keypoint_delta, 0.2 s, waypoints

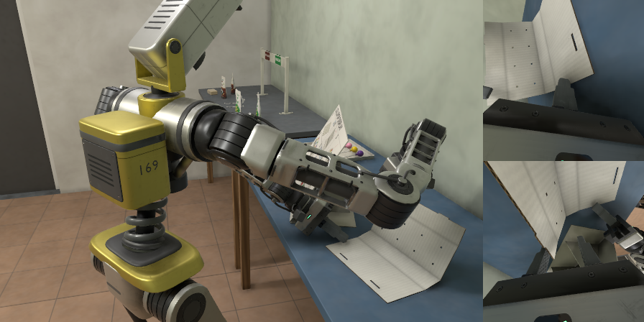R 380 478 956, -23 91 35, -92 -9 -38, 53. L 263 595 934, 77 54 -35, -49 84 22, 0. Base. Camera 610, -1 36 93, 100 2 0

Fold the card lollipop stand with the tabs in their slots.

R473487487489495498527503514 L502509500496506503497506503 B500500500
